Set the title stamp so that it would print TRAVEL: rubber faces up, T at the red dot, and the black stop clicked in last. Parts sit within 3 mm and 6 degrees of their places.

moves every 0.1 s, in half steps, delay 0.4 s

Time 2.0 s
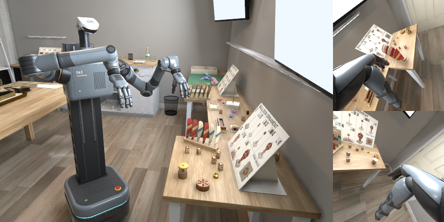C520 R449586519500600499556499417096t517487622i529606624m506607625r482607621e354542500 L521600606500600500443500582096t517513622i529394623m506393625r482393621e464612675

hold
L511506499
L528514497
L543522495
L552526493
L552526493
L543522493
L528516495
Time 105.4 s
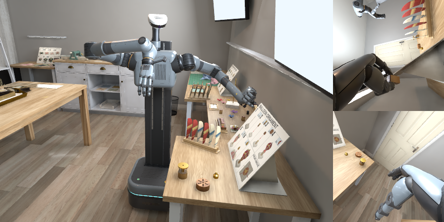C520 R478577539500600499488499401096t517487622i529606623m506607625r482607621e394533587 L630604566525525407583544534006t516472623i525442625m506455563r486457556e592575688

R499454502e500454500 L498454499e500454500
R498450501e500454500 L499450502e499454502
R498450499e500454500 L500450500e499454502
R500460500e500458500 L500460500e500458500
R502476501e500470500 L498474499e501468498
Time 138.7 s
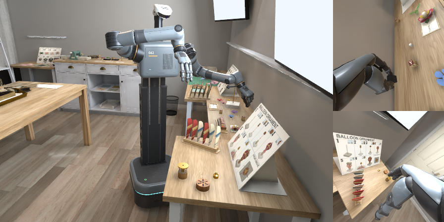C520 R526561557500600499527499404096t517487622i529606623m506607625r482607621e430517569 L653629655530593519450498587005t516469623i525439625m506455564r487458557e565582731

L454504471499464498500
L449506474499464498500
L445510475499464498500
L440512475501464498500
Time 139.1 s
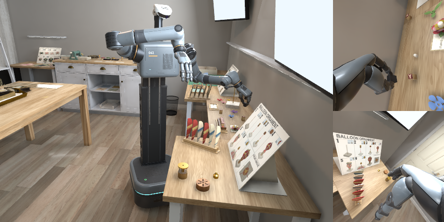C520 R526561557500600499527499404096t517487622i529606623m506607625r482607621e430517569 L644625644525593527426500568005t516469623i525439625m506455564r486458557e562595719

L438514477500464500500
L438516477500464500500
L435518478500464500500
L434518478500464500500
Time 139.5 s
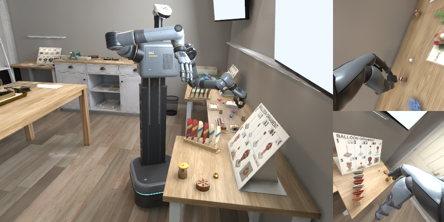C520 R526561557500600499527499404096t517487622i529606623m506607625r482607621e430517569 L634627639520593531412503548005t517469623i525439625m506455564r486457556e558601713

L434518478500464500500e479516461
L435520480500466500500e498510470
L441522482500468500500e495510472
L448522484500472500500
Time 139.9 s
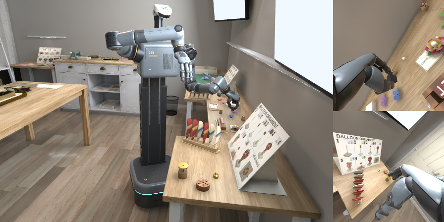C520 R526561557500600499527499404096t517487622i529606623m506607625r482607621e430517569 L618631634510593534402504519005t517469623i525439625m506455564r486457556e550608701

L460522487500478500500
L472520488500484500500
L485512494
hold
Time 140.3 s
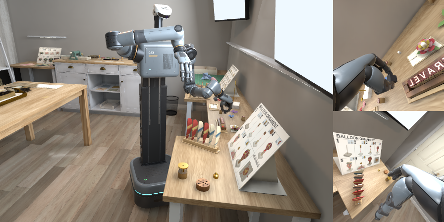C520 R526561557500600499527499404096t517487622i529606623m506607625r482607621e430517569 L606634630504594535400505498005t517469623i525439625m506455564r486457556e549610696

hold
hold
L500500500499498502500
L501502502499490504500
